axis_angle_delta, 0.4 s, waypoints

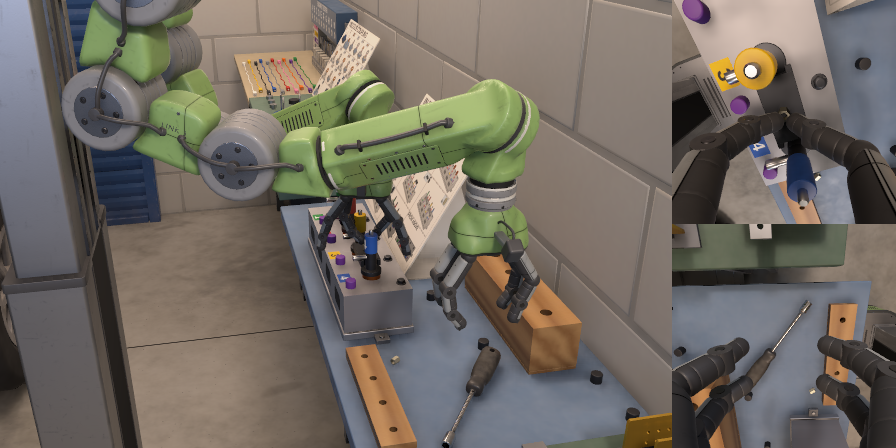R 456 -333 199, 0 1 -100, -100 0 0, 55, tips 18 -36 146, 18 35 146, -18 36 146, -18 -36 146. L 380 20 141, 0 0 -100, 94 -35 0, 1, tips 18 9 147, 18 -8 146, -18 -74 147, -18 74 147. Base. Camera 131 -1096 682, 16 90 -41, 98 -18 -2

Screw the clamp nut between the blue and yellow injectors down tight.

right position: 0.1 0.0 0.0; rotation: -0.92 0.39 0.00 0.1; gripper: 5.5; thumb: 0.0 0.0 0.0; index: 0.0 0.0 0.0; middle: 0.0 0.1 0.0; ring: 0.0 0.0 0.0
left position: 1.6 0.3 0.0; rotation: 0.00 0.00 1.00 56.0; gripper: 0.3; thumb: 0.0 0.0 0.1; index: 0.0 -0.1 0.0; middle: 0.0 0.1 0.0; ring: 0.0 -0.1 0.0
base: 0.0 0.0 0.0
